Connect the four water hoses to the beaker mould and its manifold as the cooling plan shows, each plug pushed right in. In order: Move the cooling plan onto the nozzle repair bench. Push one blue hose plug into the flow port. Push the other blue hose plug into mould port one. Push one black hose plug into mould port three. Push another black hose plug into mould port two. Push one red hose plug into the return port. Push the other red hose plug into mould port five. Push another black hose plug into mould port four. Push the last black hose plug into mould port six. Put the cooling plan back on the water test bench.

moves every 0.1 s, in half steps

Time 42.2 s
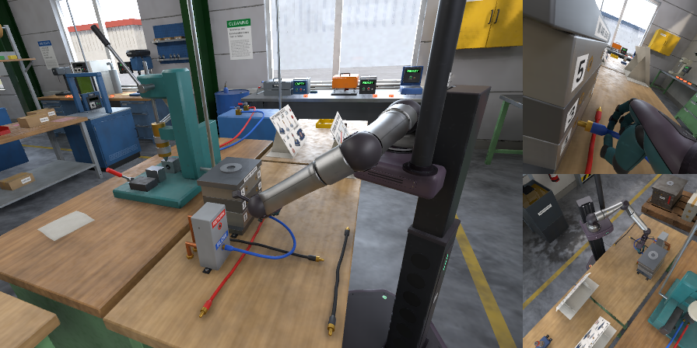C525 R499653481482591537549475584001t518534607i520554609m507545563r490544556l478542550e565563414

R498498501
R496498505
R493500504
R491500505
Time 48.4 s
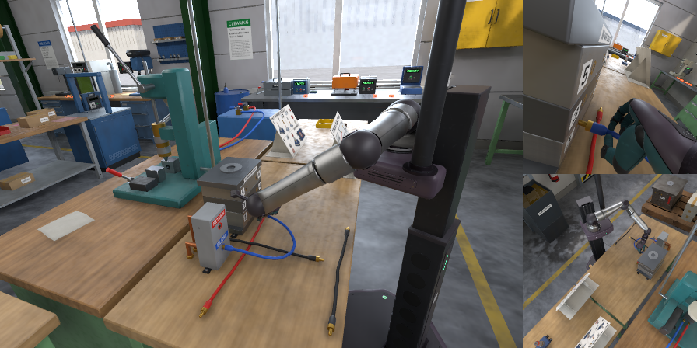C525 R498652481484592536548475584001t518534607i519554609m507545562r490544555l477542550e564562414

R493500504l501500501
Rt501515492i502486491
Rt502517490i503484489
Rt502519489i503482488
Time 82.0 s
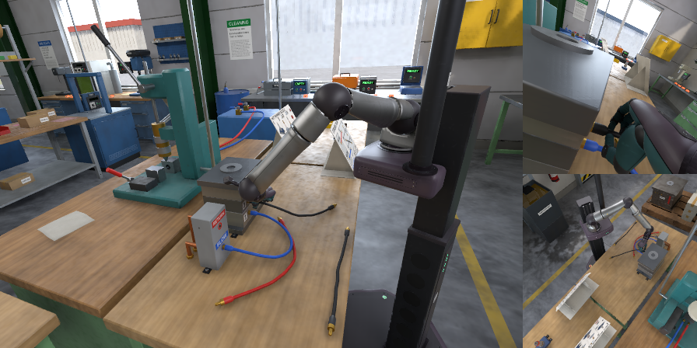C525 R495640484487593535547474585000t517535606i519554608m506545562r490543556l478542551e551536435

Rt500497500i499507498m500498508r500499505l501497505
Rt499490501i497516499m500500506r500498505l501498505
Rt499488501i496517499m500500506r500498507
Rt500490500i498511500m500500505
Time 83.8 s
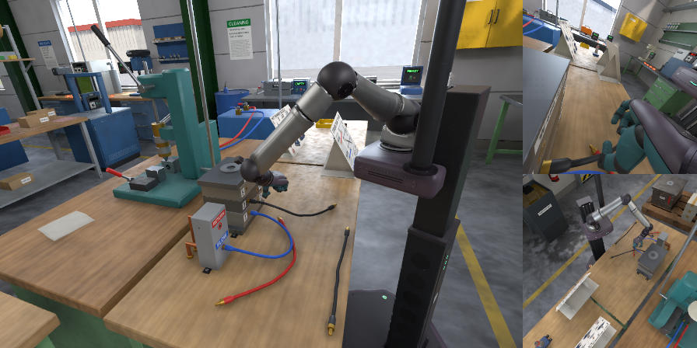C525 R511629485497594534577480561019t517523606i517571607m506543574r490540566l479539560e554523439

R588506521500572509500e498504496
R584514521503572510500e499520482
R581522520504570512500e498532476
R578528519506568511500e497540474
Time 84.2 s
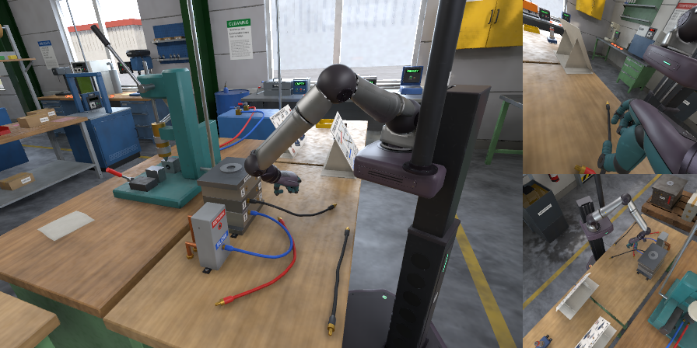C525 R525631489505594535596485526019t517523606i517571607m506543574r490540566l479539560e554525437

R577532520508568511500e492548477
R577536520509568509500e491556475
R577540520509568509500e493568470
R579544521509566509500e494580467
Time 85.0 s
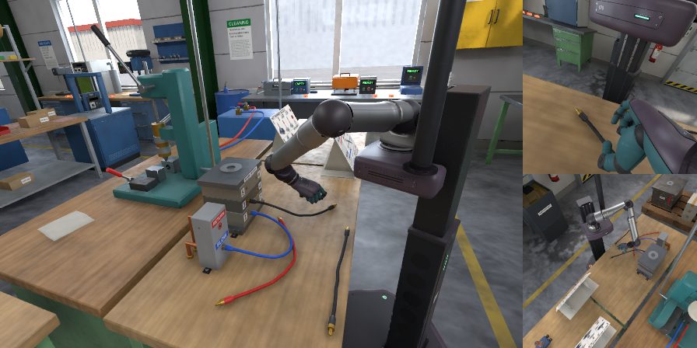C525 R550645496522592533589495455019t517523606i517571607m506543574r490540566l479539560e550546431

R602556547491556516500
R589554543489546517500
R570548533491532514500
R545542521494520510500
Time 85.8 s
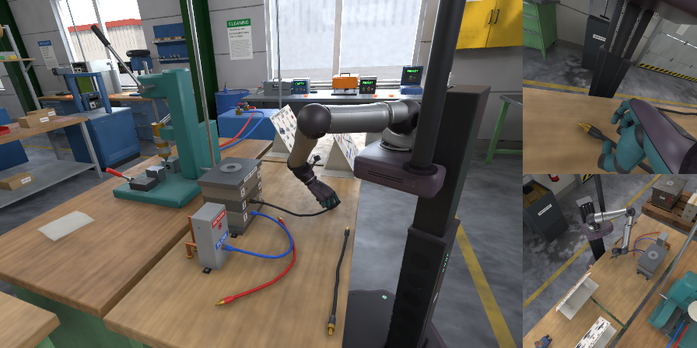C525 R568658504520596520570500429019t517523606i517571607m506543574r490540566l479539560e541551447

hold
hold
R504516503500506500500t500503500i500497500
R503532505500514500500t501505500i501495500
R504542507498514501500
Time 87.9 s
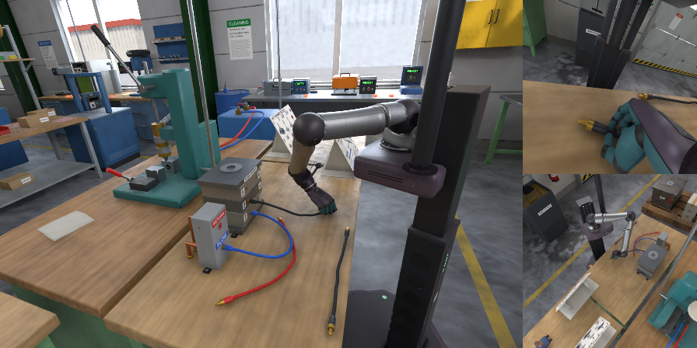C525 R568668505521596518564500423000t518535606i519555607m506543570r490540562l479539556e539558452

R502484499500498500500m500500497r500500497
R497468499502494504500t501511495m500500497l500500498
R486456499507480512500i500489494m500500497r499500497l500500498
R472452499513468520500m500500497
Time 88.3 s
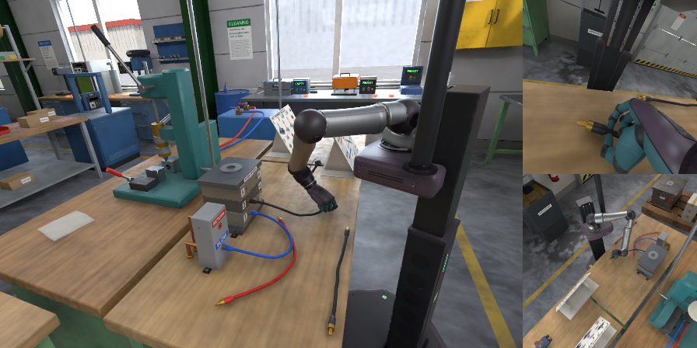C525 R567664505518596519567502426000t518534606i521555608m506544566r490540559l479539553e540554450

R463464499515456528500t501512494i501488493m500500497r500501498
R456476499516452530500t501515492i501486491m500501498r500501498l500501499e543458423
R454488500515450533500m500501498e542468430
R454494500513448532500t501512494i502488493m500501499r500501499l500501499e539472441
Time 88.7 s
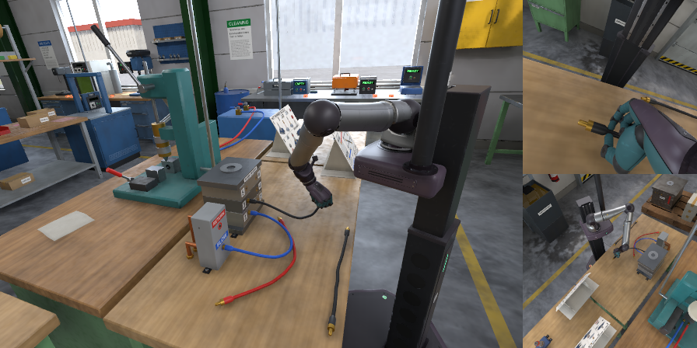C525 R559659505496595529582520446000t518535606i520555608m506544563r490541557l479540552e546547438

R453496498509448534500t501511494l500501499e534468454
R453496498508448532500r500501499
R453494498506450533500r499501499
R453492498504450532500r499501499
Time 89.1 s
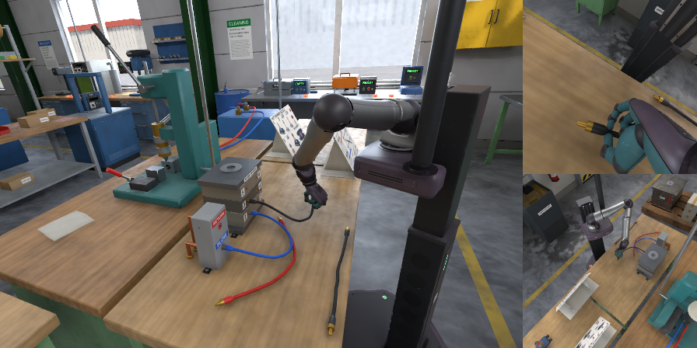C525 R550659505470591529588538473000t519534606i522555608m506545563r490542556l478541551e551541432

R454490500504452532500t501514493i500487492e511460503
R455490501501452531500t501516491i500485490r500501500e504464512
R459490499500454530500t502518489i502483488
R459490499498454526500t501514492i502486492m500501499r500501499l500501500
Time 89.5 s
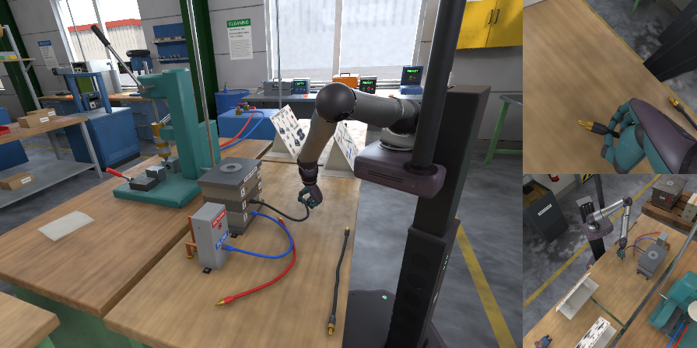C525 R541657504448583518584554497000t518535606i519555608m506545563r490543556l478541551e552535434

R461490498495456525500t501511494i502489494e493484517
R459488499495456525500
R459488499494456526500m500500501
R456488499492454527500t501512494
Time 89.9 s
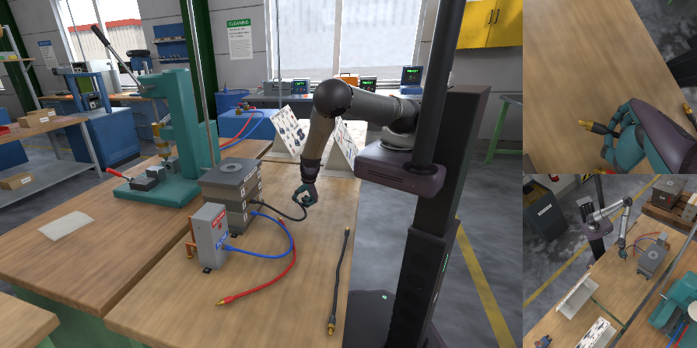C525 R534655503434575501574565515001t518534606i519555608m506546562r490543555l478542550e551533436

R456488499489452526500t501513493i502488493e483528511
R456488499487450527500t501515492i503486491e478532519
R456490499485448526500t502517490i503484489e472538533
R456492499482446526500t502520489i503482488e466536547
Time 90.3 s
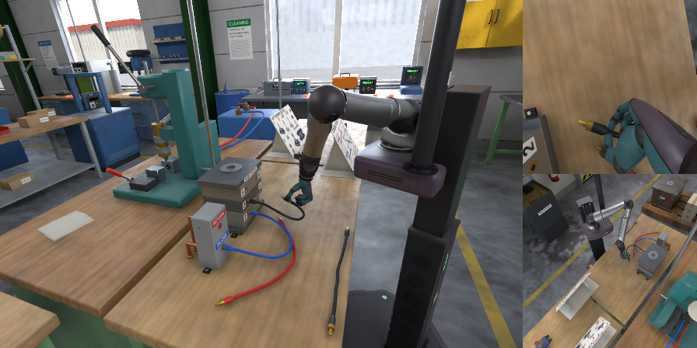C525 R526653502427564477558577528001t518534606i519555608m506546563r490543555l478542550e547538440

R456494499479446525500t502521487i504481486e462536561
R459498499477446524500t503523485i505479484e460536574
R459502499476446522500e462540577
R457504500475448520500e466540580
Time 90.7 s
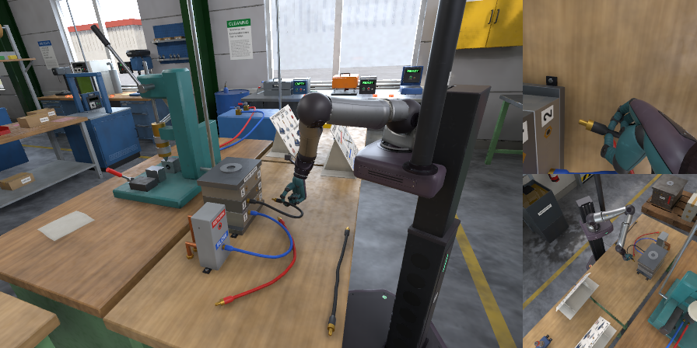C525 R518653501431550448537587533000t518535606i519555608m506546563r490543555l478542550e541544450

R458502502477454517500i505479485e473536571
R462502505482464512500
R467502506489476508500
R474502507491484505500
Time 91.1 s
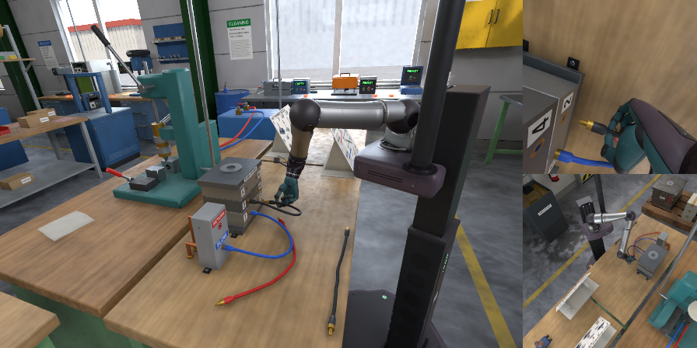C525 R512653500441537428523593529000t518535606i519555608m506546563r490543555l478542550e537549461

R484500504
hold
hold
hold
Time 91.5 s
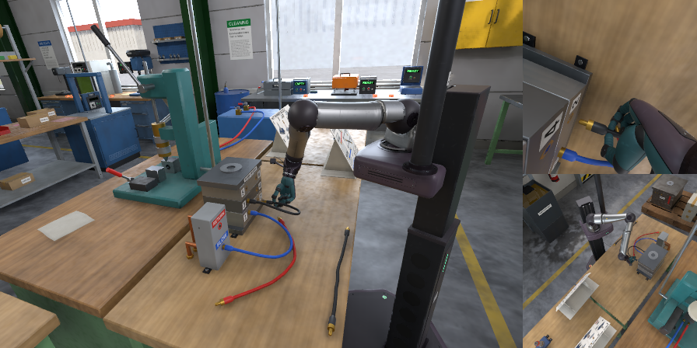C525 R510653501444535425521594528000t518535606i519555608m506546563r490543555l478542550e536550464

hold
hold
hold
hold
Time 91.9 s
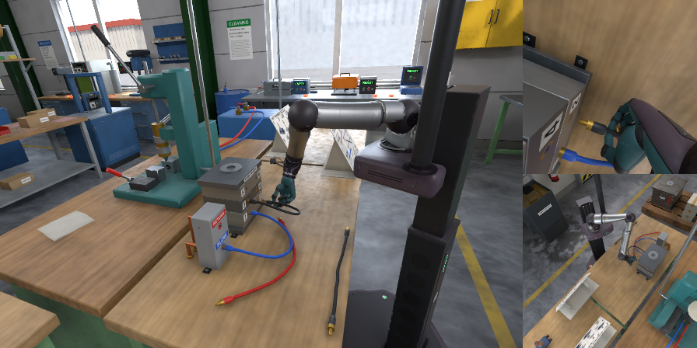C525 R510653501444535425521594528000t518535606i519555608m506546563r490543555l478542550e536550464

hold
hold
hold
hold
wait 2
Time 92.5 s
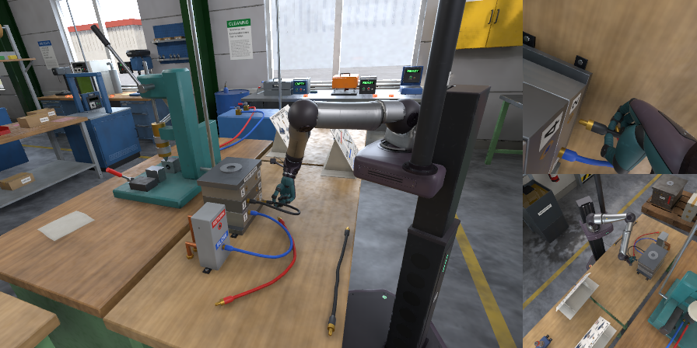C525 R510653501444535425521594528000t518535606i519555608m506546563r490543555l478542550e536550464

hold
hold
hold
hold
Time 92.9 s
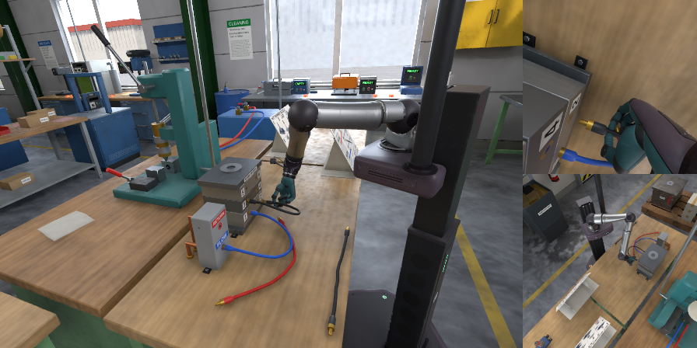C525 R510653501444535425521594528000t518535606i519555608m506546563r490543555l478542550e536550464

hold
hold
hold
hold
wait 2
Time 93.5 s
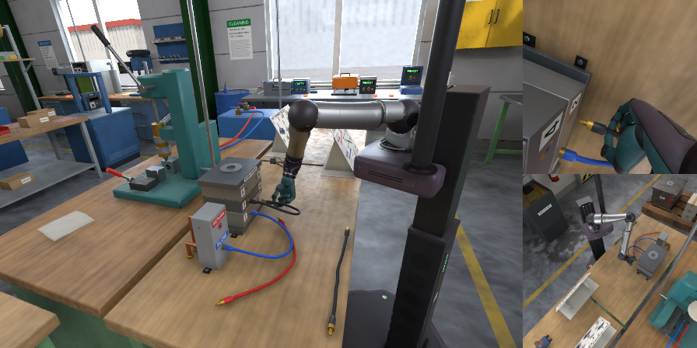C525 R510653501444535425521594528000t518535606i519555608m506546563r490543555l478542550e536550464

hold
R495496503501504502500
R489494506502506504500
R485494506
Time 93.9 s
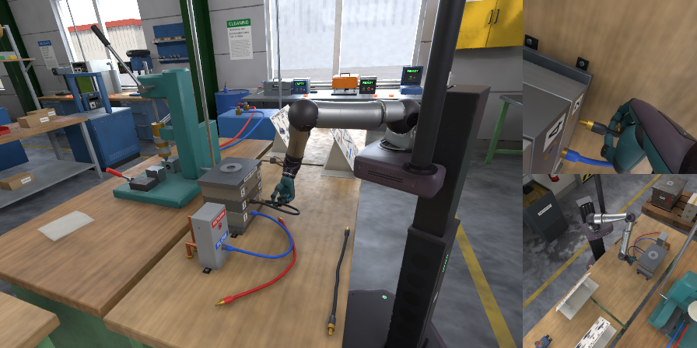C525 R508653501442535427521594528000t518535606i519555608m506546563r490543555l478542550e536550464

R485496506
R487498505
R489498506
R491498505
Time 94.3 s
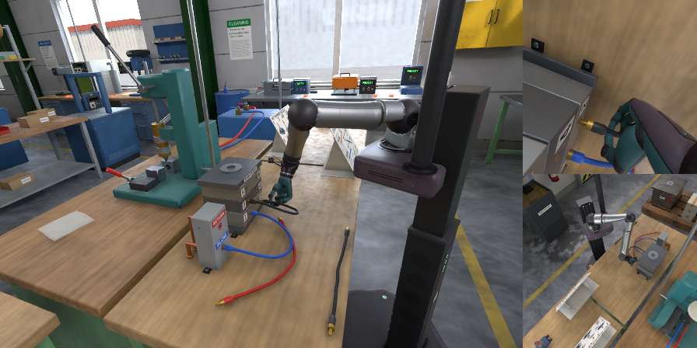C525 R506652502441535427521594528000t518535606i519555608m506546563r490543555l478542550e536550464

R493498504
hold
hold
hold
R493498504e500506496
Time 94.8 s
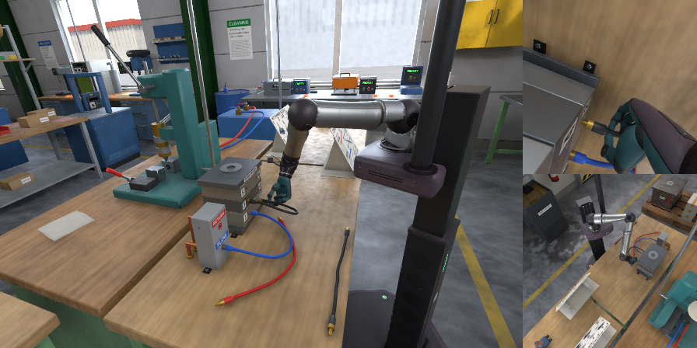C525 R505652503441535427521594528000t518535606i519555608m506546563r490543555l478542550e536550465

R485498506
R477496508501500502500
R473494510
R473494510
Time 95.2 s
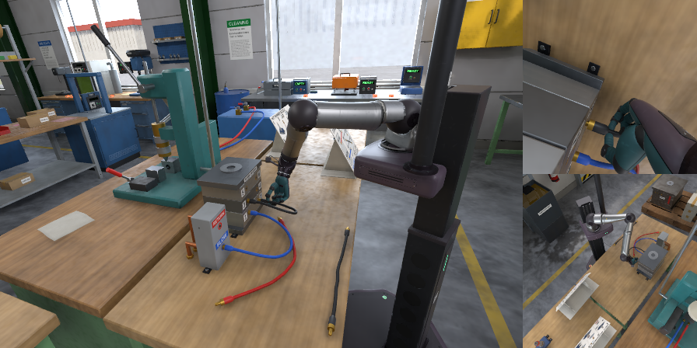C525 R503652503441535427521594528000t518535606i519555608m506546563r490543555l478542550e536550465

R472494511
R469494510
R473496510
hold
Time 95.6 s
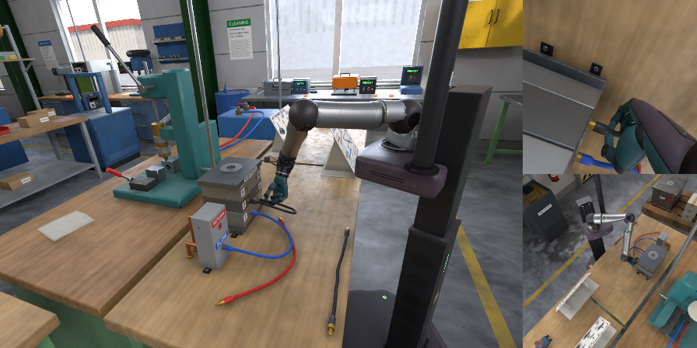C525 R501652504441535427521594528000t518535606i519555608m506546563r490543555l478542550e536550466

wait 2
R478494510
R491496505
R503498501e501504493
R509500500
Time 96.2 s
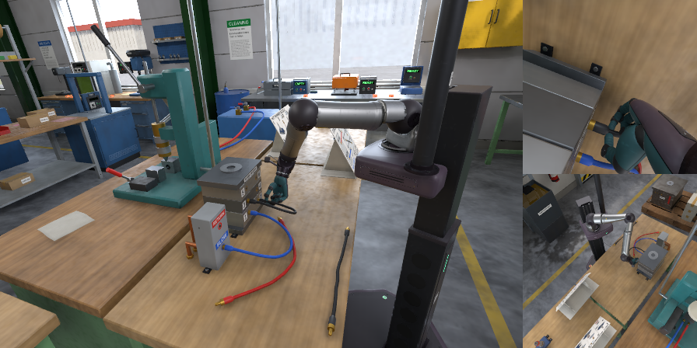C525 R501652504440535428521594528000t518535606i519555608m506546563r490543555l478542550e536550465

R511500499
hold
R504498500
hold
hold
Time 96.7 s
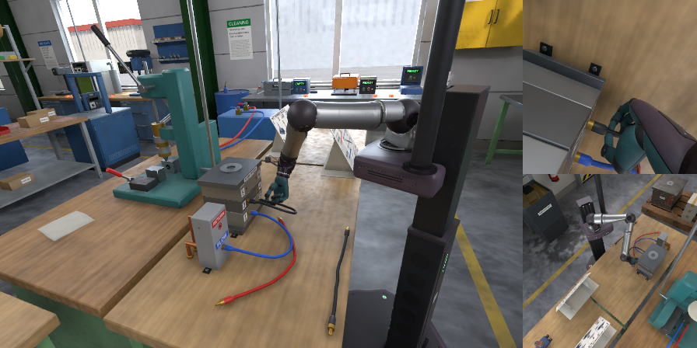C525 R502652504441535427520594529000t518535606i519555608m506546563r490543555l478542550e536551465

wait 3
R504498498
hold
hold
Rt502520487i504482487m500499501r500499501l501499501
Rt501508495i502494495m500499504r500497503l501498503
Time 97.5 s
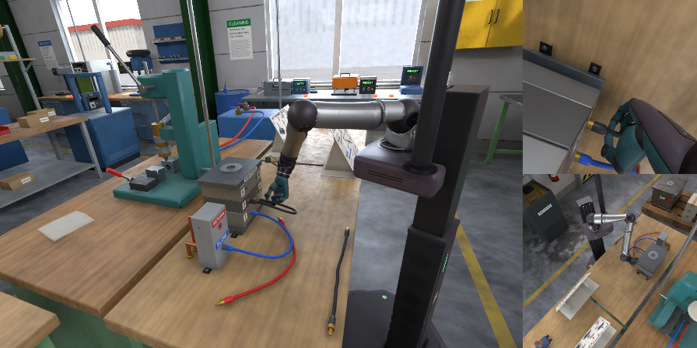C525 R502652504441535427520594529000t518535606i519555608m506545563r490543555l478542551e536550465

R504498500t499495500i499510499m500499508r500498508l501498506
Rt499490500i498515500m500501507r500499506l501498507
Rt498487501i496516500m500500506r500499504
Rt499491502i498508501m500499504r500500502l500499503
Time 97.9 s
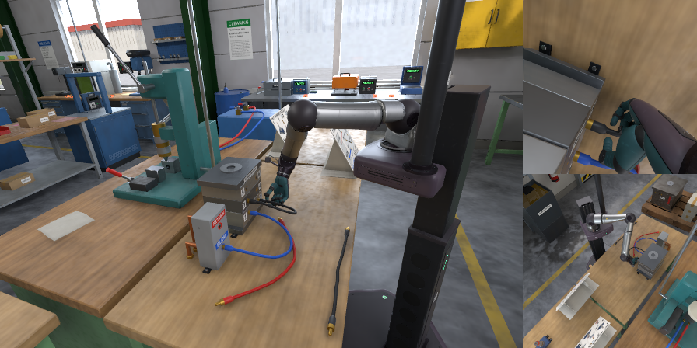C525 R502652503441535427520594529016t517526606i517569607m506545571r490541563l479539558e536550465

Rt500497500r500500502
Ri500499500r500500502l500500501
Rt500501499m500500501r500500502
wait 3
R508492507500506500500
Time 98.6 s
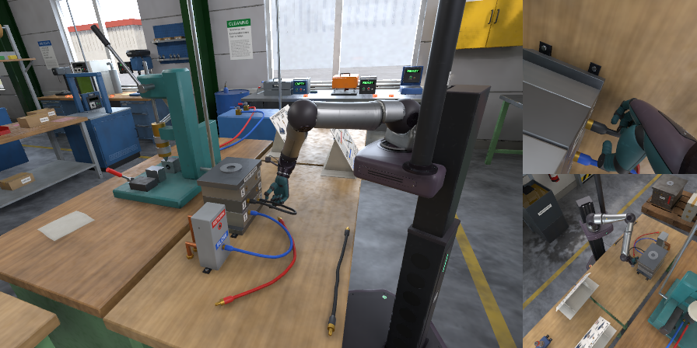C525 R502652504441535427520594529019t517523606i517571607m506543574r490540566l479539559e536550465

R517482518503514501500
R524470523505528502500
R527458520510546502500e516452462
R522452504514560501500e529438428
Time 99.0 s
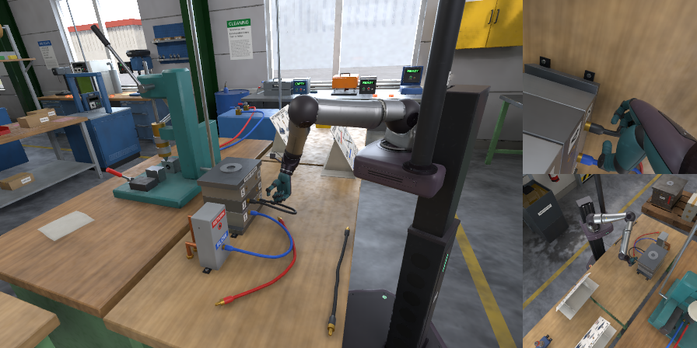C525 R504650507434536434523593528019t517523606i517571607m506544574r490540566l479539559e537546463

R519450490518568499500e544430399
R512450476520570496500e559420386
R507448467523568492500e575416382
R502448458523562488500e586412390
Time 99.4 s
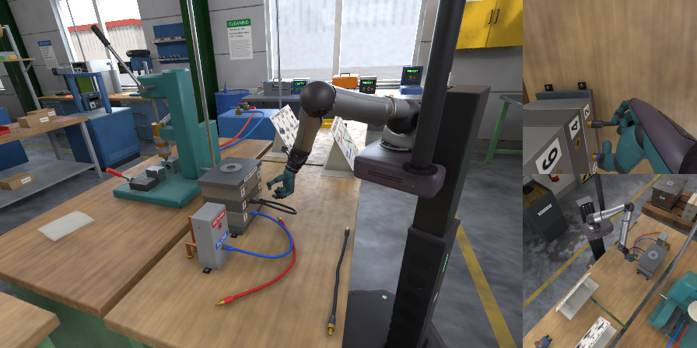C525 R506641506415543471536589527019t517523606i517571607m506544574r490540566l479539559e545534446

R500448453523554483500
R493452449521542480500
R490456451520528478500e568406484
R483460455518514479500e553432490
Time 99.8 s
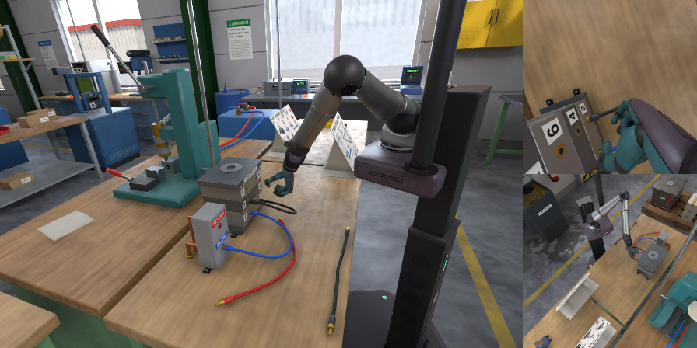C525 R506634499416555499553581525019t517523606i517571607m506544574r490540566l479539559e559518436

R479464457514506479500
R477468453511498478500
R477470444510494472500
R475470432512484464500
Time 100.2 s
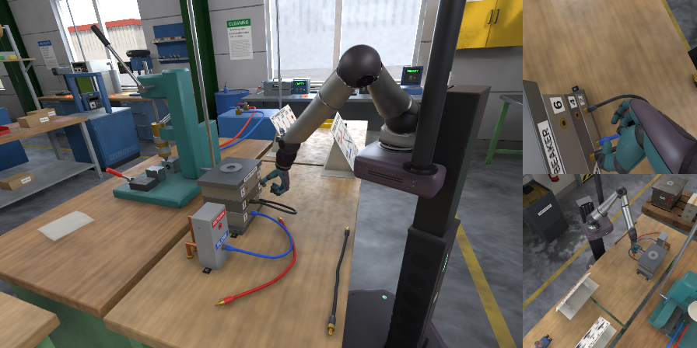C525 R502630492423563504561573529019t517523606i517571607m506544574r490540566l479539559e566516429

R471470416513476457500
R468476406516466453500
R466484398516460453500e516556453
R465494392518454457500
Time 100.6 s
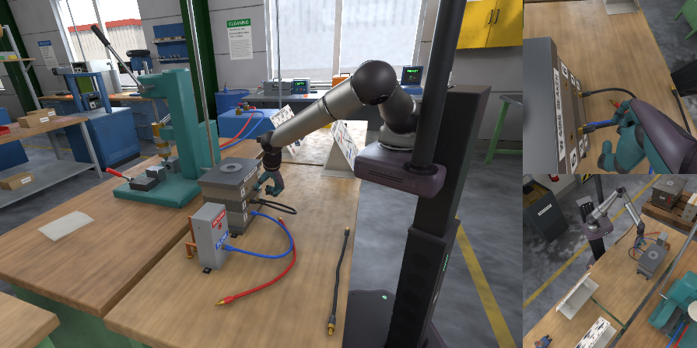C525 R497626476442582498572552547019t517523606i517571607m506544574r490540566l479539560e571524419

R466504386518448461500
R467512384518446465500
R469520383518444470500
R468526381520442473500
